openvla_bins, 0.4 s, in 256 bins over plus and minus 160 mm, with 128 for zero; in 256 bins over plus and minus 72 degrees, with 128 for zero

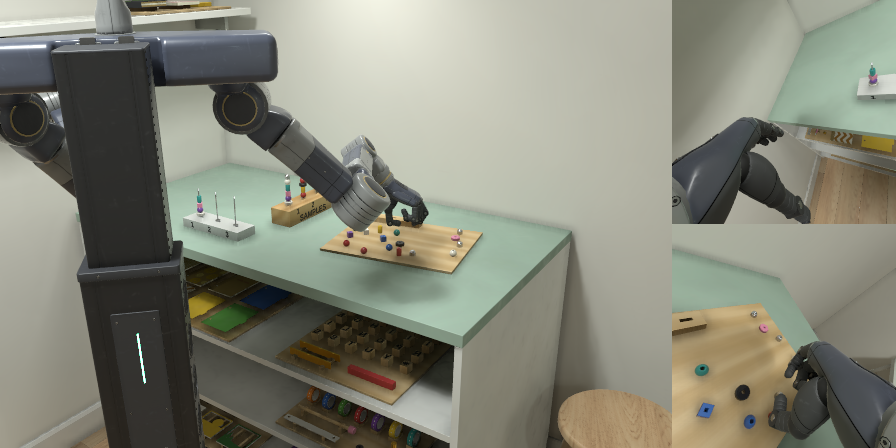R 179 10 1666, 5 93 36, 100 -4 -3, 14, tips 18 27 106, 17 67 108, 6 43 74, -10 41 65, -21 39 60. L -630 -125 1661, 2 93 36, 17 35 -92, 96, tips 15 12 123, 21 -106 124, 4 -106 125, -13 -107 122, -28 -104 102. Base. Camera 683, -2 -93 -36

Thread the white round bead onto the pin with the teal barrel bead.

193 145 106 129 152 136 36 128 128 128 128 128 128 128 128 128 128 128 128 128 128 128 128 128 128 128 128 128 255 128 128 128 128 128 128 128 128 128 128 128 128 128 128 128 128 128 128
